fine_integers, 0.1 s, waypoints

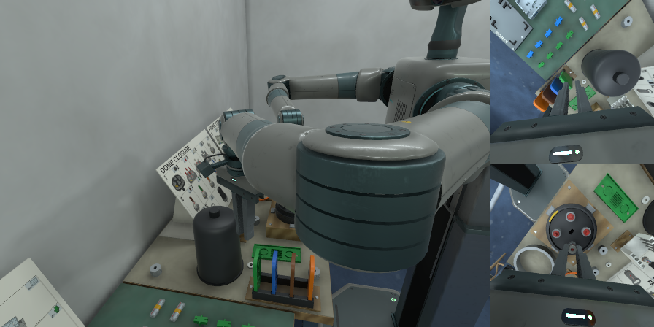R 421 -30 117, 0 0 -100, 83 56 0, 19. L 501 298 192, 0 0 -100, 83 -56 0, 16. Base. Camera 373 785 601, 22 -88 -41, -97 -22 -4
42086,-3036,11710,-14780,-27696,-14,1939,50140,29850,19212,27722,14712,-69,1648,0,0,0

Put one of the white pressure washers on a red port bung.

42104,-3053,11325,-14781,-27719,4,936,50147,29823,19215,27795,14567,22,1648,-3,3,-2
